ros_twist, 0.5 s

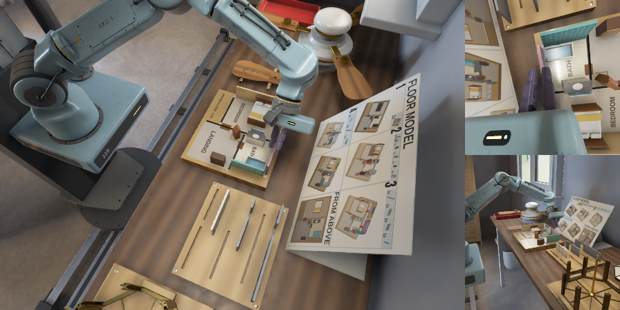R 663 92 114, 0 -59 -81, -100 0 0, 8. Base. Camera 694 -287 688, -18 47 -87, 93 36 0

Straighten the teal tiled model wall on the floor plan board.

twist: {linear: {x: -0.018, y: -0.034, z: 0.070}, angular: {x: 0.01, y: 0.00, z: 0.56}}
gripper: {position: 0.020}
cmd_vel: {linear: {x: 0.000, y: 0.000}, angular: {z: 0.000}}
